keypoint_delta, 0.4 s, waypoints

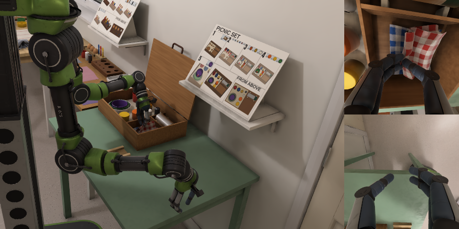R 121 905 929, 0 100 1, -75 1 -67, 32, tips 0 -25 145, 12 24 147, -12 24 146. L -67 957 1566, 6 100 -8, 57 -10 -82, 0, tips 0 9 145, 12 -4 147, -12 -3 146. Base. Camera 1027, 4 49 87, 100 -9 0

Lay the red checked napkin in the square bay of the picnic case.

R500500500503500503497500497t500499500i500500500m500500500 L496517506488503516488500516t500485493i500513494m500512494 B500500500
